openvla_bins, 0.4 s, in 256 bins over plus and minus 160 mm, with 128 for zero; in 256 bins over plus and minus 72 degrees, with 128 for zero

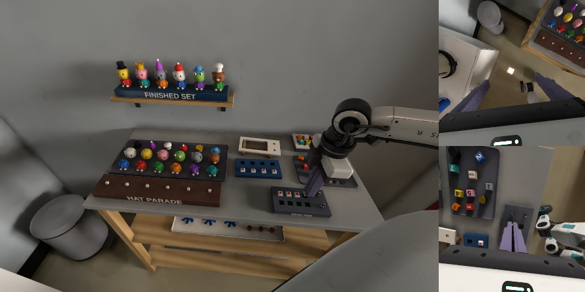R 268 132 553, 0 74 67, -8 67 -74, 3. L -475 49 254, 0 74 67, 88 -32 36, 128. Base. Head -29 42. Camera 518, 0 -74 -67

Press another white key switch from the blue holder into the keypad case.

128 131 130 128 129 129 0 128 128 128 128 128 128 255 128 128 128 128 128
